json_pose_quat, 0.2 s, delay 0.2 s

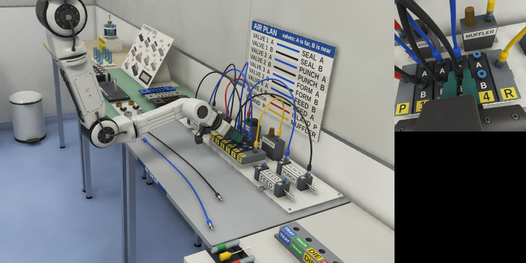R 875 -260 936, 73 -34 -60, -41 -91 2, 12. Base. Camera -377 -982 1615, 73 53 -42, 61 -79 5
{"arm": {"position": [0.875, -0.260, 0.936], "rotation": [0.102, 0.875, -0.184, 0.437], "gripper": 0.012}, "base": [0.000, 0.000, 0.000]}

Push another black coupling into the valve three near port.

{"arm": {"position": [0.872, -0.258, 0.913], "rotation": [0.095, 0.885, -0.186, 0.416], "gripper": 0.000}}
